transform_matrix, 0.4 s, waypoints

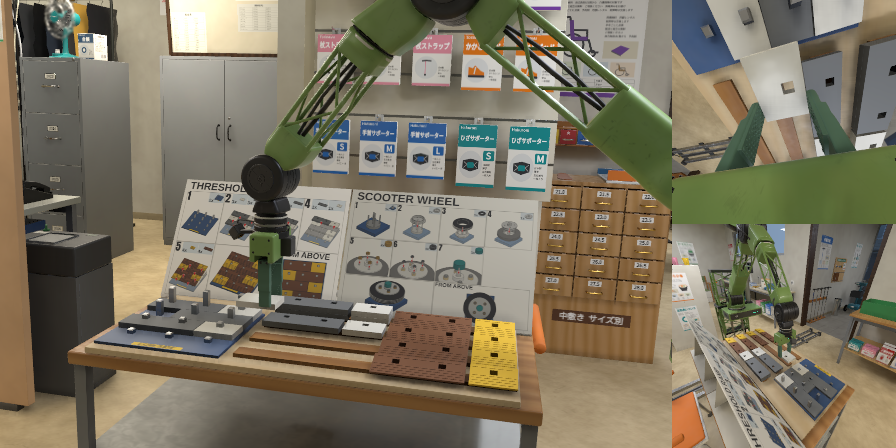R 907 -89 87, -1 0 -100, 1 -100 0, 55. Base. Camera 491 1097 478, 23 -95 -19, -97 -24 3
matrix: 1.000 0.008 -0.008 0.907 0.008 -1.000 0.001 -0.089 -0.008 -0.001 -1.000 0.087; gripper: 0.055
base: 0.000 0.000 0.000

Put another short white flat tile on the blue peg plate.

matrix: 1.000 0.008 -0.001 1.059 0.008 -1.000 0.000 -0.105 -0.001 0.000 -1.000 0.086; gripper: 0.045
